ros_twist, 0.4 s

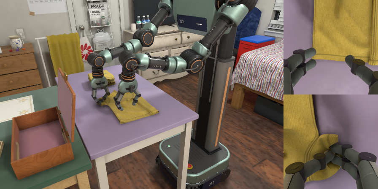R 627 -118 20, 0 3 -100, 100 -3 0, 0, tips 0 -3 141, 12 7 144, -12 8 145. L 565 94 83, -1 -21 -98, -100 3 0, 51, tips 0 35 146, 12 -34 147, -12 -34 147. Base. Camera 894 855 563, -42 -78 -46, -87 49 -3

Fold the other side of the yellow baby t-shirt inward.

right_twist: {linear: {x: -0.014, y: 0.000, z: 0.048}, angular: {x: 0.10, y: -0.07, z: 0.00}}
right_gripper: {position: 0.000}
right_thumb: {thumb_x: 0.000, thumb_y: 0.000, thumb_z: 0.000}
right_index: {index_x: 0.000, index_y: 0.000, index_z: 0.000}
right_middle: {middle_x: 0.000, middle_y: 0.000, middle_z: 0.000}
left_twist: {linear: {x: 0.000, y: 0.000, z: 0.000}, angular: {x: 0.00, y: 0.00, z: 0.00}}
left_gripper: {position: 0.052}
left_thumb: {thumb_x: 0.000, thumb_y: 0.000, thumb_z: 0.000}
left_index: {index_x: 0.000, index_y: 0.000, index_z: 0.000}
left_middle: {middle_x: 0.000, middle_y: 0.000, middle_z: 0.000}
cmd_vel: {linear: {x: 0.000, y: 0.000}, angular: {z: 0.000}}
